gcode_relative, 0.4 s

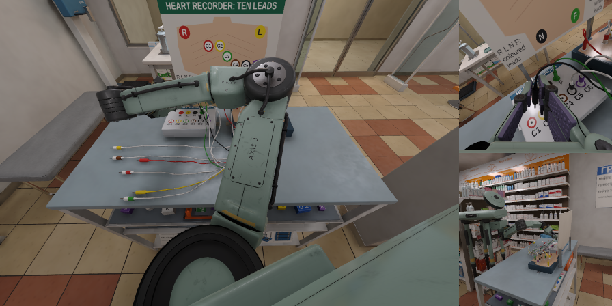R 804 -28 1016, 68 -57 -46, -73 -60 -33, 11. Base. Camera 228 -27 1344, 60 -23 -76, -36 -93 0

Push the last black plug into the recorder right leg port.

G91 G1 X7.6 Y-33.2 Z3.6 A-24.4 B-2.5 C8.8 S0.0
